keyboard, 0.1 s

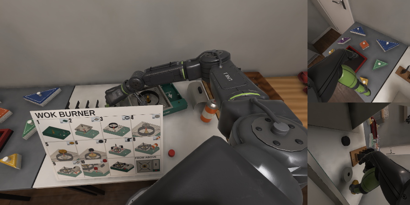R -204 554 446, -31 84 45, -83 -1 -56, 45, tips 15 6 124, 15 89 125, 6 43 74, -10 40 66, -21 39 59. L -614 293 208, 35 91 21, 88 -25 -40, 96, tips 15 12 123, 21 -106 124, 4 -106 125, -13 -107 122, -28 -104 102. Base. Head -36 51. Camera 615, 0 78 63, 100 0 0

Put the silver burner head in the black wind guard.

R> a1 f8 w2
